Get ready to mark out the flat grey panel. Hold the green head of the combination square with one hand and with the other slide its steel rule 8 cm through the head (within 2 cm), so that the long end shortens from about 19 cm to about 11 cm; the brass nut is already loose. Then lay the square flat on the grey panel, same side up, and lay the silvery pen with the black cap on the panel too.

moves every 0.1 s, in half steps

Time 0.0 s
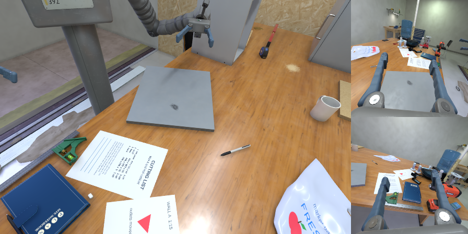C547 R372577350582507443451457424124e250529405 L520579431479507402402501521124e470608537

hold
R506514497504500500500
R514534495508502497500
R525562490516504497500
R539584488524506496500
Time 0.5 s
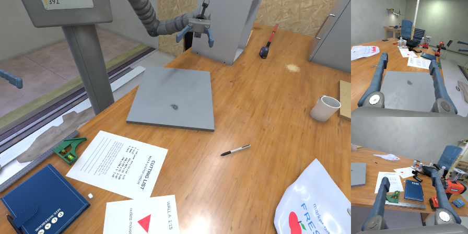C547 R374584348581509442449462423124e248544410 L520579431479507402402501521124e470608537

R557600491532504497500
R570610496538504503500
R574614497541504508500
R574616501543504514500
R573610503544504518500e569534415
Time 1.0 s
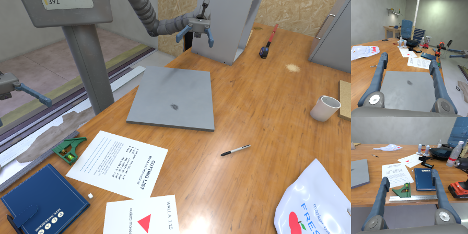C547 R389608347578527443446484418124e258571406 L520579431479507402402501521124e470608537

R569602508542502520500e572510405
R559586509538502521500e569482397
R549568508532500517500e567456396
R539552507526500516500e565436398
R529540505521500514500e562430408
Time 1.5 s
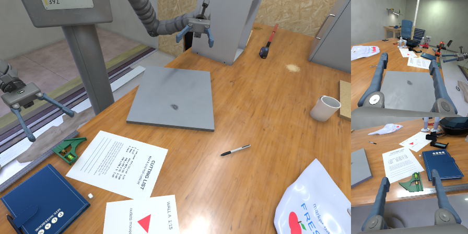C547 R401624348573549452446498416124e273568386 L520579431479507402402501521124e470608537

R518530502515500513500e552436427
Re532456457
hold
R500502500
hold
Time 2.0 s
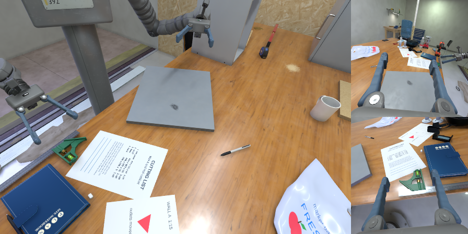C547 R403627348571554455446500416124e279560376 L520579431479507402402501521124e470608537

hold
R510510495500500502500
R519522490502500502500e528500481
R529538483502500504500e546504472
R532548481503500506500e553506469
R532556481503502506500e554518475
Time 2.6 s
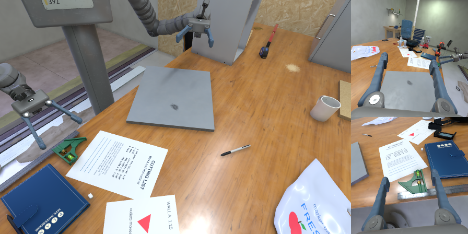C547 R407632346570556455446500416124e286561372 L520579431479507402402501521124e470608537

R531558483502502504500
R523556486502500504500
R517550490
R511538493
R508530497
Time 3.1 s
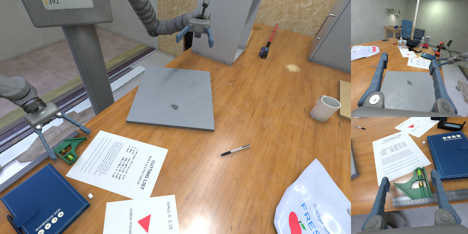C547 R412643343568559456446500416124e294566370 L520579431479507402402501521124e470608537

R504518498
hold
hold
hold
R500498500500500500460 L488506497503500508460
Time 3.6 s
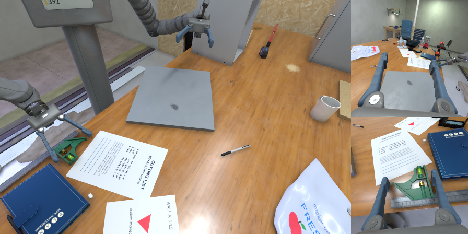C547 R412646343568559456446500416124e294568370 L520579431479507402402501521124e470608537

R500498500500500500460 L475514492503502516460
R500500498500500500460 L457522486506502526460
L446528483509502533460
R500500500502500500460 L436532480512504539460
R500500500502500500490 L432536478512504543460
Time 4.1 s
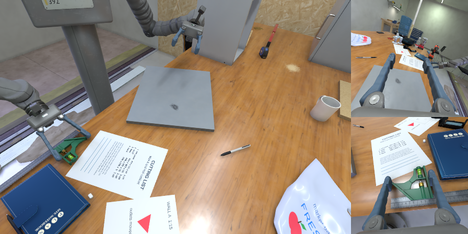C547 R413645342568559456446499416108e295568370 L510585428476508403405478522084e464609538

R500502500502500500490 L428536478512504545460
R500504500500500500490 L428536478512504545460e451512496
L428536478512504545460
R500500502 L428536476512504545474
R500484504 L428536476512504545500
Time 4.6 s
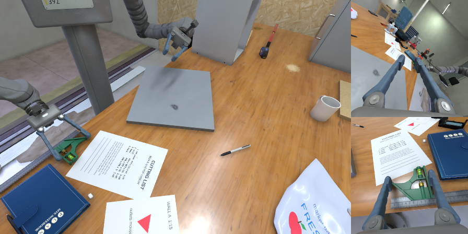C547 R413645342568559456446499416107e295567370 L496592424471508405417449521028e453611537

R501462510502500498500 L428536478512504545500
R504434520500502496500e491464489 L428536478512506545500
R511414529e498450482 L428538478512506545500
R526406546498500496500e512452477 L428538478512504543500
R540408561 L428536478512504543500
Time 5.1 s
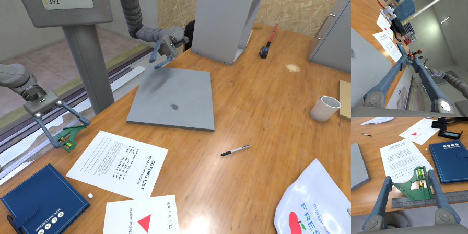C547 R415630349569557455445501416107e294560368 L478601419466506406442420517018e443612537

R557420573498500498500 L428536478514504545500
R571430574498500498500 L428536476514504545500e449502487
R587444568498502498500 L428536476514504545500e446502483
R596454560498504498500 L425536473512504545500
R599462553498504498500e626510476 L427534469512504543500
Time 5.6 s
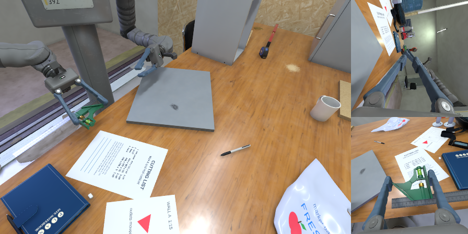C547 R432617363569556453444500417107e310559361 L462608413462502408472404509018e430612534

R595468548498504498500e623506483 L428532462512504539500
R582472541e610500490 L434528456509504533500
R570476536498502500500e594500495 L440522453509504527500
R555480527498502500500e574498499 L454514454506504520500
R542486522e558498501 L466508459
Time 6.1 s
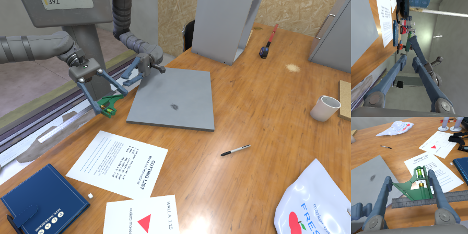C547 R448612370568554451442500419107e333560359 L449613404459499409494400504018e422614528

R525490512 L482502474
R513494507500500500500 L493502487
hold
L500500500
hold
hold
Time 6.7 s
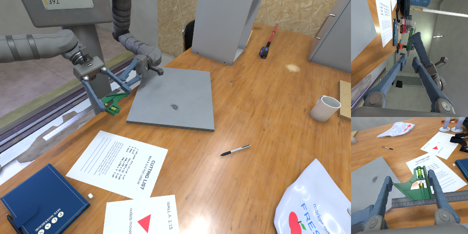C547 R451611372568554451442500419107e337560359 L448614402459499409495400503018e421614525

L495502488500498498500
L487504473499498494500
L482504457497498492500
L480504452497500490500
L480504452499500492500
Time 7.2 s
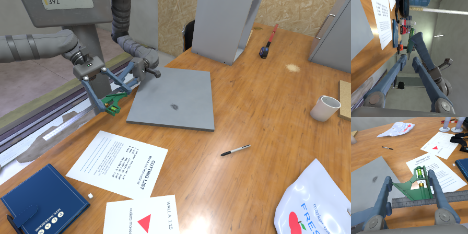C547 R451611372568554451442500419107e337560359 L445614395459500409490401504018e420616521

L482502455
L485500463
L487500473e503506486
L493500485e506504495
hold
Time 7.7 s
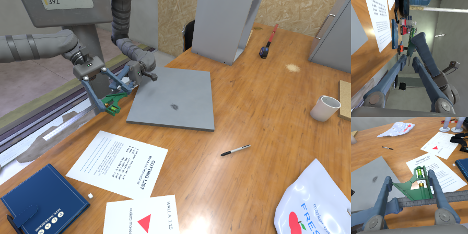C547 R451611372568554451442500419107e337560359 L442614388460501409489401504018e421618517

hold
hold
L500500500500500500482
hold
hold
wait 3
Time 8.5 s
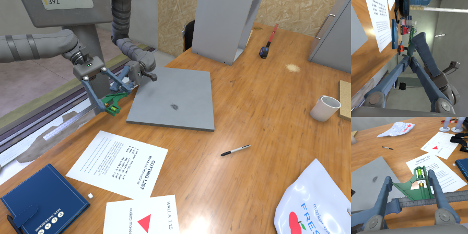C547 R451611372568554451442500419107e337560359 L442615388460501409489401504000e421618517

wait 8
L502500502
L507500511
L516500523
L523498536
L530498543
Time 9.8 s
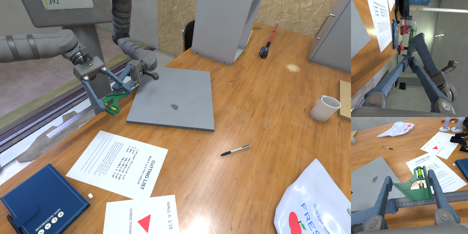C547 R451611372568554451442500419107e337560359 L444614391460501409489401504000e422617519

L532498547
L535498549
L532498547
L530498541
L523498534
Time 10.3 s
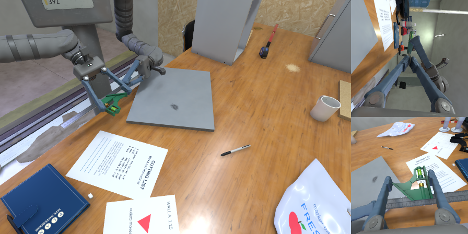C547 R451611372568554451442500419107e337560359 L451614401460501409489401504000e426615527

L518498526e501494514
L512500517
hold
hold
hold
L500500500500500500540
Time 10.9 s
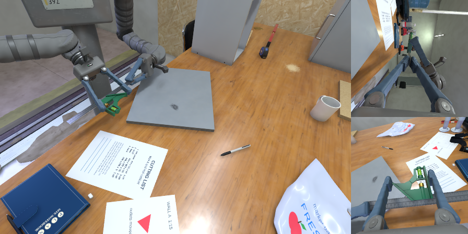C547 R451611372568554451442500419107e337560359 L453614405460501409489401504000e426614528

L500500500500500500540
L500500500500500500540
L500500500500500500540
L500500500500500500530
hold
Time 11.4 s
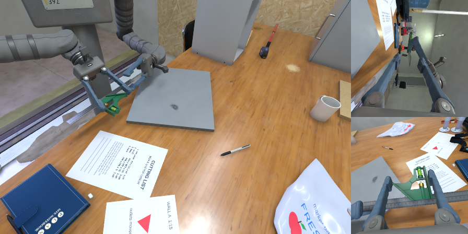C547 R451611372568554451442500419107e337560359 L453614405460501409489401504064e426614528

hold
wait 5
L502500504
L512500521502500498500
L528502540504498498500
L553504547514498495500
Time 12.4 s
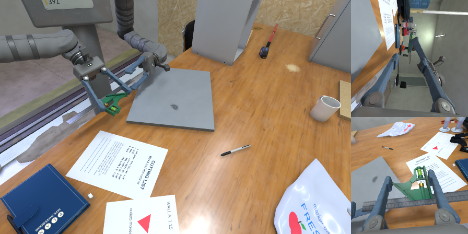C547 R451611372568554451442500419107e337560359 L456614409460502408488401503064e427613531

L574506539525496490500
L586508516535496487500e586504514
R500500502 L587508490541494484500
R509504513500498502500 L583508466543492484500
R523508530500494502500 L580510453545492482500
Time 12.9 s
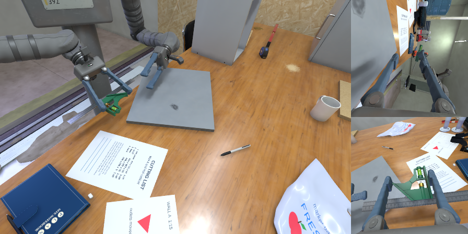C547 R452612373568554452442500418107e338560359 L474616408465531412478406476064e446614533

R539512551500492504500e553508509 L577510445545492482500
R550516566501488506500e567508512 L577510439545490482500
R559518579501486506500e580508517 L579510437542488480500
R562520585501484508500 L578512435542488478500
R564522589501482508500e573536533 L580512434540486476500
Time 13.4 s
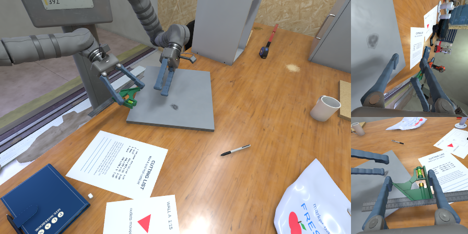C547 R462615386570557457449498414107e352563362 L488618396476559423469420449064e477614518

R566522590503482508500e562558545 L583514436538484474500e645448416
R566520590503482506500e553574553 L585514438535480471500e644428423
R566520588503482506500e552576560 L587516440533480469500e640414425
R564522587501484506500e550574564 L585516440529478469500e632398424
R562524585501484506500e548568566 L581516442525480470500e632372424
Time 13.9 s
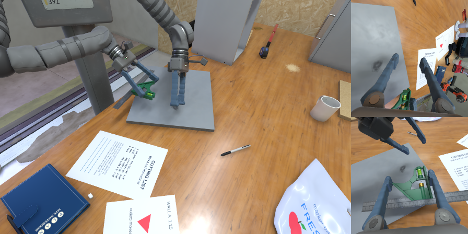C547 R478621406572562468462496408107e365577373 L508622381503581442463447424064e507599499

R553532575500486504500e542556560 L576516449521480470500e622358427
R544538562500488504500e533544551 L572516457520482472500e602356426
R535546549500490504500e522538546 L567514464518482474500e575368423
R525548536500492504500e508546545 L563514466516484476500e555378419
R518550526500494502500e496552545 L559514466514484477500e538388414
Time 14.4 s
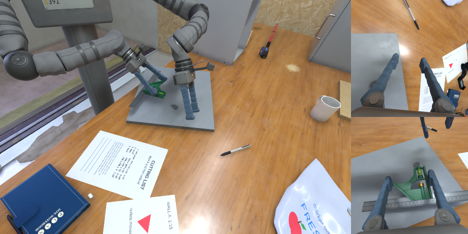C547 R487630418572564474469496405107e372588385 L522625371527585455465466413064e528570482

R512550519 L561514466514484475500e524396407
R509550513500498500500 L567516464515482470500e508402395
R505546510 L573516459517480468500e493412382
R502540504500498502500 L578516455517478464500e476424372
R500530502 L582514454517478462500e462444371
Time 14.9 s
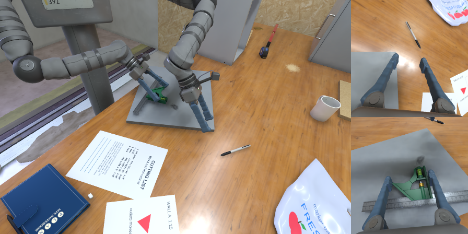C547 R489640420573564475471495404107e371595392 L537629362552580470473483405064e529551459

L580514457516478460500e448462374
L575514459515478463500e439478379
R498504500 L565514462513480467500e436490391
L555512467509484471500e435502407
L542510474508488477500e443508429
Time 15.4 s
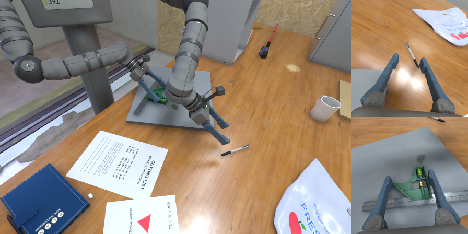C547 R489641421573564475471496404107e371596392 L553631353574566487485497401064e517545435

L528510481506492481500e453512446
L515508491
L506506495501498494500
hold
L500502500
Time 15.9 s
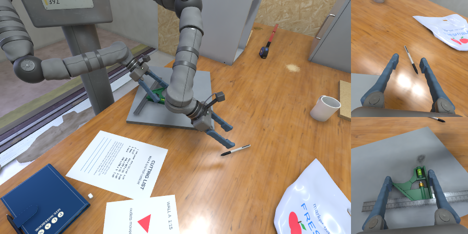C547 R489641421573564475471496404107e371596392 L556632351578561490488500401064e511547428

hold
hold
R500498500
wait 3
R500500500500500500517 L508508499
L518516498
L530528497
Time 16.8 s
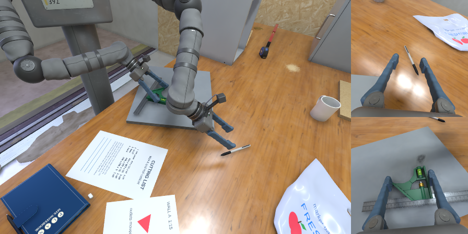C547 R489641421573564475471496404107e371596392 L557634351578561490488500401064e510548428

L536534497
L532540497e481532490
L524542498500500500500e479528486
L512540499e479526486
L506536499
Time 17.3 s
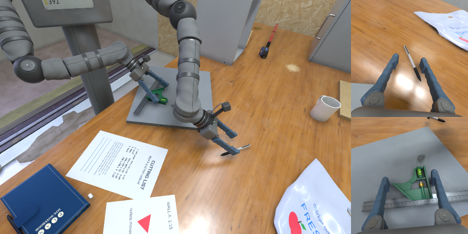C547 R489641421573564475471496404124e371596392 L563642351578561491488500401064e506555426

L502530500
L500522500
L498512500
hold
L500502500
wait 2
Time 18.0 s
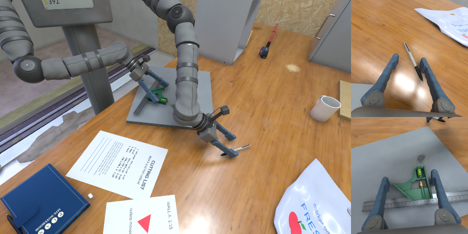C547 R489641421573564475471496404124e371596392 L563646351578561490488500401064e504558425

R496482498 L499500510500504504500
R490460497500500498500 L496500520501506506500
R479432494500502498500e497474468 L491500537503510510500
R469414489502504496500e492466459 L488500543503512512500
R447408475501508494500e475464448 L486500549503514516500
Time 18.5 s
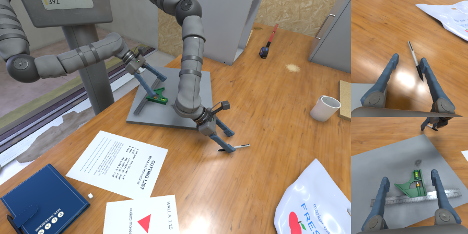C547 R485629419573563474470497405124e370592388 L561646357574566487482500402064e512553431

R428416462501510492500e453470444 L487500551503514516500
R409434450501512490500e429480444 L486500547503514516500
R400450441501514490500e409488450 L488502543503512514500
R396462433501516490500e399492455 L491500535501510512500
R393466429499518490500e394490459 L493498529501508510500
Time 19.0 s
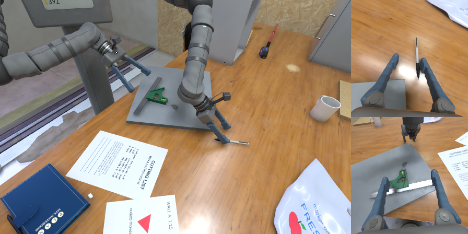C547 R465616408575558468461500408124e354588377 L559646366565573481473500404064e522547443

R393468427497518492500e392486464 L495482516501506508500
R395470427497516494500e393480468 L498464504503502508500
R401470429498516496500e395478473 L501450494505500514500
R407472432498516496500e400476479 L503446488508498523500
R418476439498514498500e412476484 L504450482509498531500
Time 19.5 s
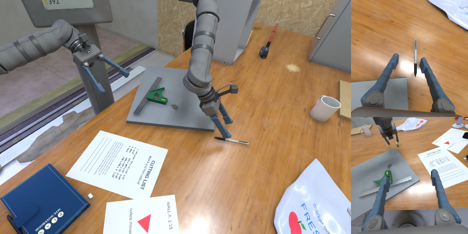C547 R443609394573554459451501413124e331584370 L559638366557580483471500404064e525541448

R429480448498512498500e423476489 L502458476509498535500
R444484459 L502468476509498535500
R459488468498506500500 L502474478509498533500
R476492480498504500500 L502482482509498529500
R489496491 L501488486506498524500
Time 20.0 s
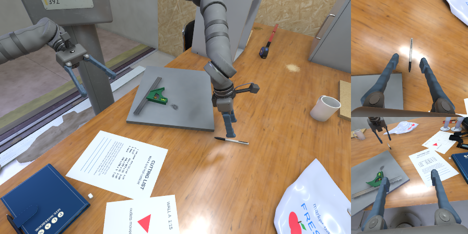C547 R433606386571553454446500416124e318580369 L559632362536593490473500404064e524538445

R496498498500502500500 L501492488504498520500
L499494490503500514500
L501496494503500510500
hold
hold
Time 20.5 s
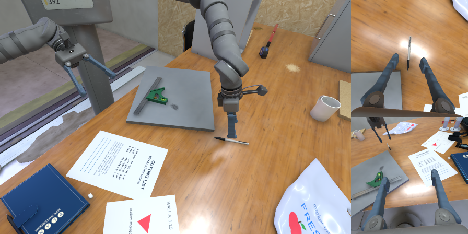C547 R433606386571553454446500416124e318580369 L559631360528596492473500404064e522539441

hold
L500500500
hold
L502504500500498500460
L508514499500496500460
L514524497500494500460
L520536496500492500460
L524542496500490498473
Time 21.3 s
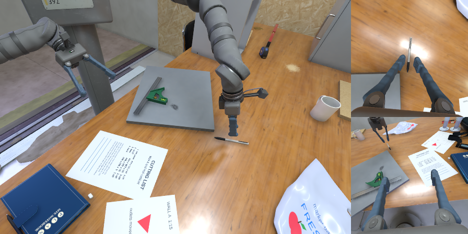C547 R433606386571553454446500416124e318580369 L561634360528596493476500403024e520542439

L526548496500488498500
L522548496
L514548497
L506542497498498500500
L502536500
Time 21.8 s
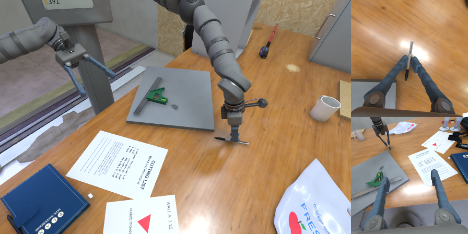C547 R433606386571553454446500416124e318580369 L565644359528596495482500402011e514551433

L500528500
L500520500
L500514498
hold
hold
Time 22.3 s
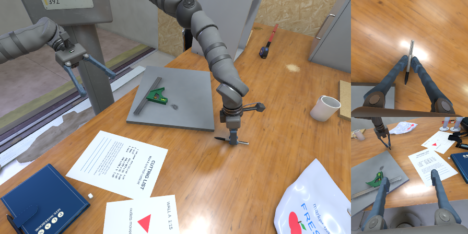C547 R433606386571553454446500416124e318580369 L565648359528596495482500402011e512554432

hold
L500502500500500500497
hold
hold
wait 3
L498480502
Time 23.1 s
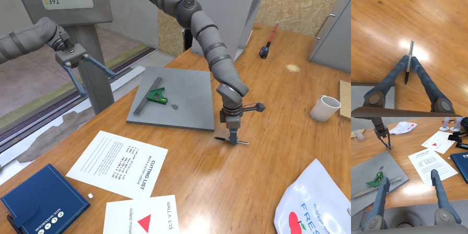C547 R433606386571553454446500416124e318580369 L565648359528596495482500402007e512554432

L496458504
L493428513500502500500
L484416528500504500500
L469418553500508500500
L453432577500510500500
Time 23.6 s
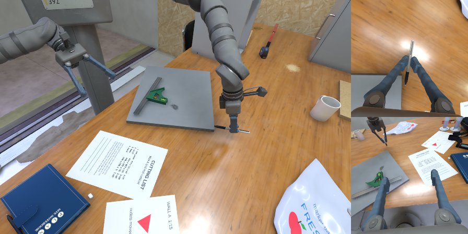C547 R433606386571553454446500416124e318580369 L562633365529595493479500402007e522542442

L440458596502514502500
L435478604502516502500e549454616
L432494609502516502500
L430498611502516502500
L430500611502516502500
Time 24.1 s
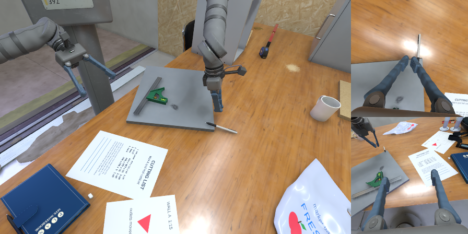C547 R433606386571553454446500416124e318580369 L550629385529595491469500405007e533532467

L432500611502516502500
L432506609500514502500
L435514604500514502500
L444532589500512502500
L454548572502510502500
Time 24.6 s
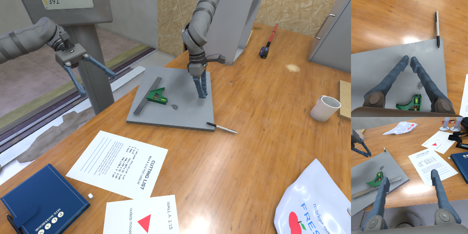C547 R433606386571553454446500416124e318580369 L536631407527595487459499409007e536533489

L468560549502508502500e500512518
L481560530
L491550515
L497538506
L500522502
